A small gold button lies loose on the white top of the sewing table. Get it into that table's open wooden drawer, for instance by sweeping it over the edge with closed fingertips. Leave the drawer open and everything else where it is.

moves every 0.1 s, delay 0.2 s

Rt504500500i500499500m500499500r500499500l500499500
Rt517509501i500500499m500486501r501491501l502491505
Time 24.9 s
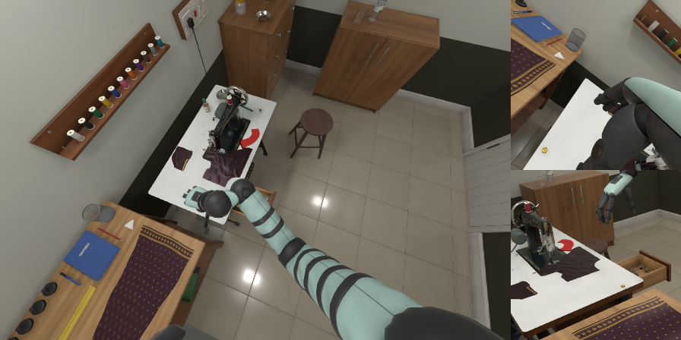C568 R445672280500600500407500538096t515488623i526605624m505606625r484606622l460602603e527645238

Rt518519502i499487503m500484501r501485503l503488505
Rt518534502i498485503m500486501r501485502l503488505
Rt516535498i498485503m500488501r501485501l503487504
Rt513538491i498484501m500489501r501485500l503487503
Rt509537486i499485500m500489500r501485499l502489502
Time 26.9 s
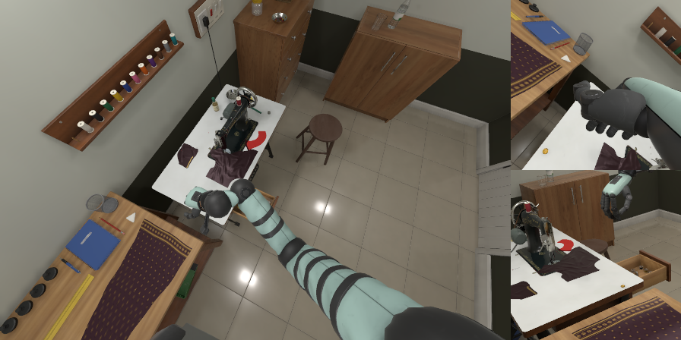C569 R445672280500600500407500538000t566577586i521555625m505561625r488563621l468566609e527645238

Rt503503494 B498449564
Rt503503494 B498445569
Rt503503494 B498442574
Rt502503494 B499439577
Rt502503494 B499437579
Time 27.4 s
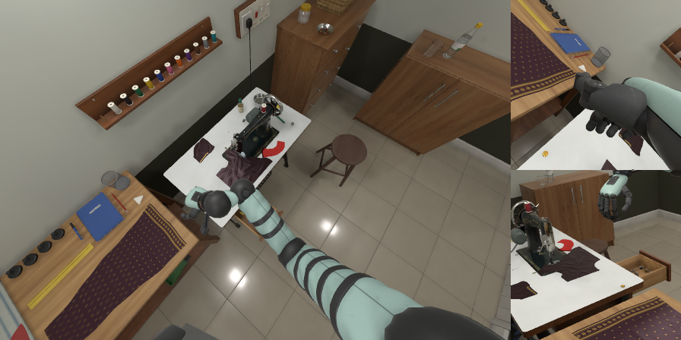C568 R445672280500600500407500538000t571582576i521555625m505561625r488563621l468566609e527645238

Rt502503494 B499436580
B498436580
B498438578
B499440576
B499442573
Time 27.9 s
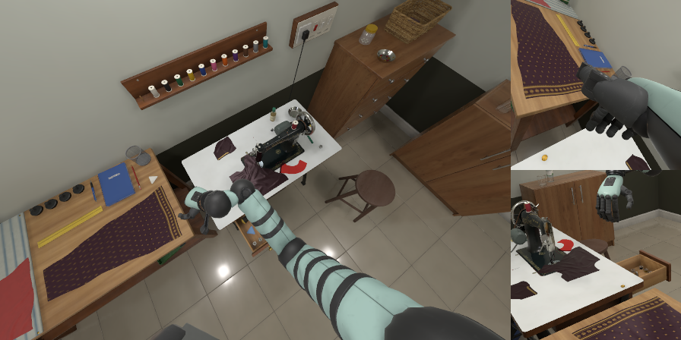C568 R445672280500600500407500538000t574586568i521555625m505561625r488563621l468566609e527645238

B498444569
B498449564
B498454558
B498459551
B498465544
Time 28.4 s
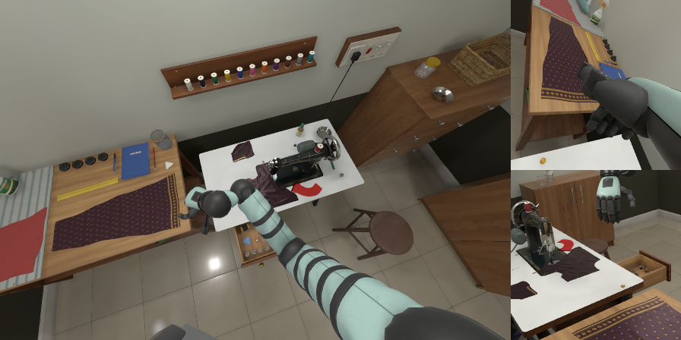C568 R445672280500600500407500538000t574586568i521555625m505561625r488563621l468566609e527645238

B498472536
B498479527
B499486518
B500493509
hold
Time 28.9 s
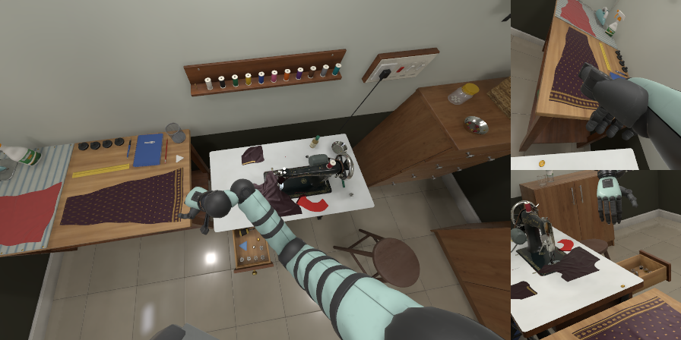C568 R445672281500600500407500538000t574586568i521555625m505561625r488563621l468566609e527645238

hold
hold
hold
R500507500498500502500
R500516501496501505500
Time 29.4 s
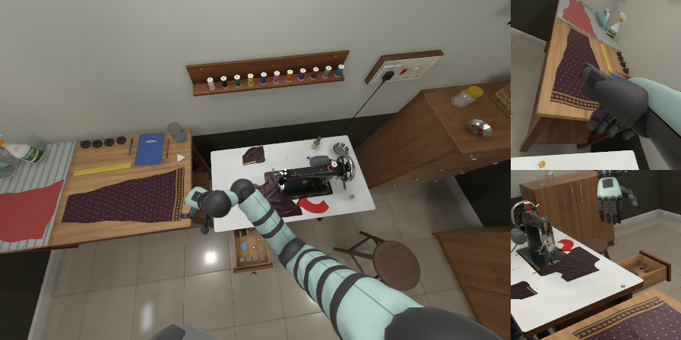C568 R445672280500600500407500538000t574586568i521555625m505561625r488563621l468566609e527645238

R501524501495502508500
R501529502495503511500
R501535502497505513500
R501541501500508515500
R501544499502509515500
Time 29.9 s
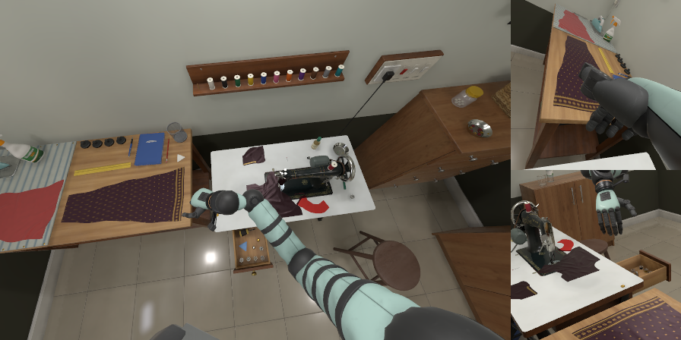C568 R444686281484598492410489542000t574586568i521555625m505561625r488563621l468566609e537648227

R501545499504510514500
R500544499505511514500
R501544498505511514500
R501544498506511514500
R500543497506511513500
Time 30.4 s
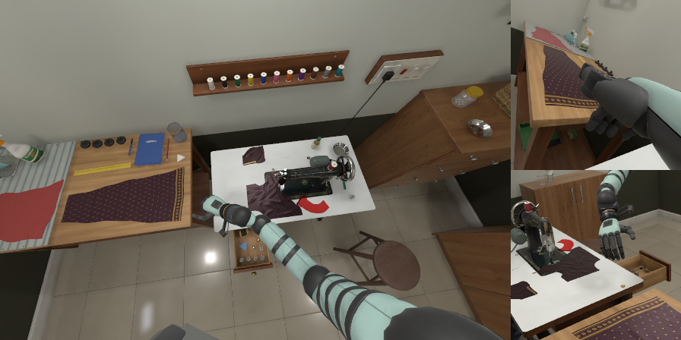C568 R443709281458591502425464556000t574586568i521555625m505561625r488563621l468566609e546649217

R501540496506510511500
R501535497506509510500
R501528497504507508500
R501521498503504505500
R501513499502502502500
